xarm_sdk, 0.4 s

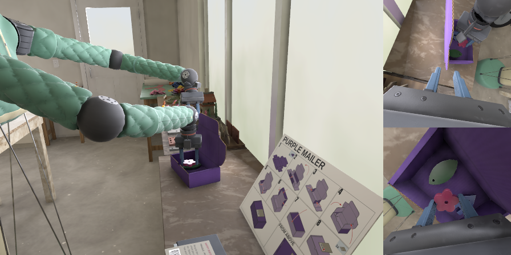R 796 122 62, 0 0 -100, 99 -16 0, 53. L 831 312 216, 7 -50 -87, -99 -16 1, 31. Base. Camera 779 -999 560, 3 96 -29, 100 -4 -4
right.set_servo_cartesian([795.7, 122.0, 62.2, 179.9, 0.1, 80.8])
right.set_gripper_position(410)
left.set_servo_cartesian([831.3, 312.3, 216.3, 179.1, -30.1, -80.6])
left.set_gripper_position(239)
base.move(0.0, 0.0, 0.0)

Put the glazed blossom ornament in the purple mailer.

right.set_servo_cartesian([796.4, 121.1, 19.0, 179.8, 0.1, 80.8])
right.set_gripper_position(319)
left.set_servo_cartesian([831.5, 312.1, 216.3, 179.1, -30.1, -80.6])
